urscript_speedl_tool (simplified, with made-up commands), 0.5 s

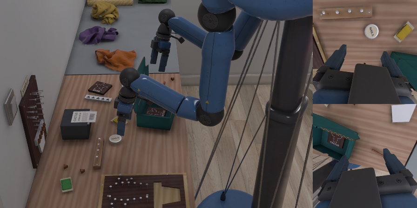R -5 1015 1742, -19 96 -22, -37 14 92, 94. L -137 1064 1366, -14 99 3, 21 0 98, 94. Base. Camera 1173, -1 58 82, 100 1 0

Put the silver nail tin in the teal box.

right: speedl(in_tool([0.000, 0.000, 0.000, 0.00, 0.00, 0.00]), a=5)
right: rq_move(0)
left: speedl(in_tool([0.068, 0.031, 0.118, -0.01, -0.01, 0.00]), a=5)
left: rq_move(0)
set_base([0.000, 0.000, 0.000])
